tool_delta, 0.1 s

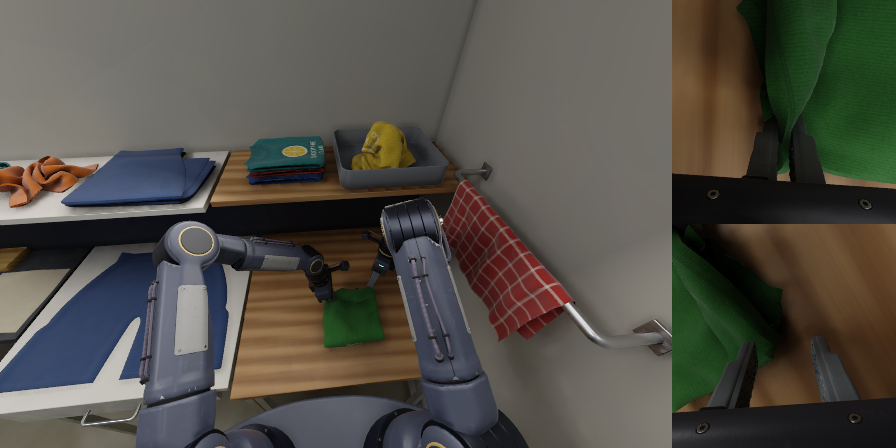R 130 732 485, -30 93 -20, 36 30 88, 42. L -12 763 435, 29 96 2, 8 0 -100, 8. Base. Head -5 43. Camera 1553, 0 69 72, 100 0 0

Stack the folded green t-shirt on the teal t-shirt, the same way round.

R495493497495499513504 L500500500500503500501 E501500
